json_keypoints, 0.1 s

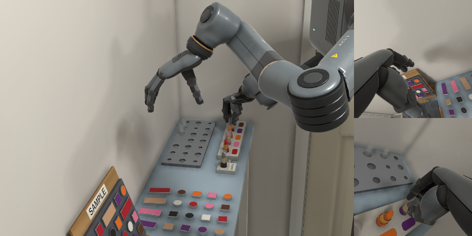R 288 -445 52, 4 -9 -100, 40 -91 9, 9, tips 11 36 122, 25 60 125, 6 62 124, -14 43 56. L 512 79 364, 0 0 -100, -100 0 0, 96, tips 17 13 122, 29 -106 123, 6 -107 125, -18 -107 121. Base. Camera 552 1168 821, -4 -91 -42, -100 6 -4
{"right": {"points": [283.0, -434.8, 171.6, 282.1, -431.8, 50.8, 293.7, -458.3, 53.5], "thumb": [11.4, 35.6, 121.7], "index": [24.7, 60.3, 124.5], "middle": [5.6, 62.0, 124.0], "ring": [-13.6, 42.8, 55.8]}, "left": {"points": [511.5, 79.0, 483.7, 453.8, 78.7, 363.6, 569.8, 78.6, 363.8], "thumb": [16.9, 12.6, 122.0], "index": [29.1, -106.0, 123.5], "middle": [5.6, -106.9, 124.6], "ring": [-18.0, -107.0, 121.0]}, "base": [0.0, 0.0, 0.000]}

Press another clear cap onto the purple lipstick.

{"right": {"points": [282.2, -436.7, 157.4, 281.8, -436.3, 37.0, 289.8, -454.6, 38.5], "thumb": [23.5, 78.9, 95.1], "index": [22.7, 34.5, 112.6], "middle": [5.6, 37.7, 111.0], "ring": [-13.4, 42.6, 55.9]}, "left": {"points": [513.9, 75.6, 483.2, 455.9, 75.6, 363.2, 571.9, 75.5, 363.2]}}
